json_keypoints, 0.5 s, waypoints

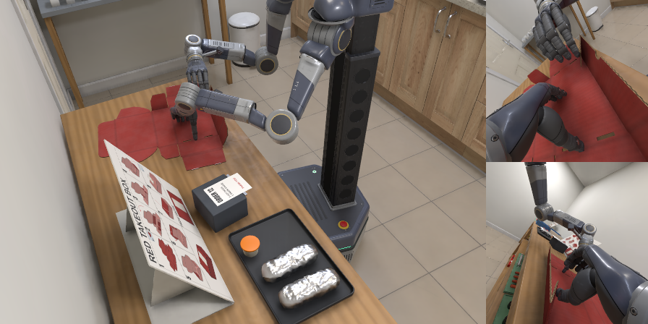R 437 -43 71, 4 64 -77, 5 77 64, 51, tips 13 14 124, 21 80 125, 4 81 126, -12 81 122, -27 83 109. L 516 62 15, 2 -2 -100, -15 99 -3, 96, tips 15 11 123, 21 -104 125, 4 -106 125, -12 -107 122, -28 -104 103. Base. Camera 558 1266 916, -13 -73 -67, -97 24 -6
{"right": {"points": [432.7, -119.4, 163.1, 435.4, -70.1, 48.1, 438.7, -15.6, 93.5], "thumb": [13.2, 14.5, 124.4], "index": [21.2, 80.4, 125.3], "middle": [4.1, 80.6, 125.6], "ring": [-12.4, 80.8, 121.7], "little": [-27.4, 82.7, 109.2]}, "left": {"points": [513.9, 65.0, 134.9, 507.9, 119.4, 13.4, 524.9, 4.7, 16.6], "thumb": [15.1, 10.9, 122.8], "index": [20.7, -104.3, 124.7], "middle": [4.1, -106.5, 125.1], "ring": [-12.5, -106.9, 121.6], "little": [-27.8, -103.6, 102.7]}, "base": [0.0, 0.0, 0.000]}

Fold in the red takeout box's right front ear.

{"right": {"points": [433.2, -119.8, 162.0, 436.2, -69.1, 47.7, 439.4, -15.7, 93.0], "thumb": [15.8, 14.5, 124.4], "index": [21.4, 79.9, 125.4], "middle": [4.1, 80.3, 125.4], "ring": [-12.4, 80.6, 121.7], "little": [-27.3, 83.2, 109.2]}, "left": {"points": [512.6, 64.2, 124.3, 506.1, 117.4, 4.4, 520.6, 11.4, 4.3], "thumb": [14.1, 7.9, 122.9], "index": [21.0, -105.5, 124.4], "middle": [6.2, -95.2, 127.6], "ring": [-12.4, -107.0, 121.6], "little": [-28.1, -104.0, 102.4]}, "base": [-0.4, 0.3, 0.000]}
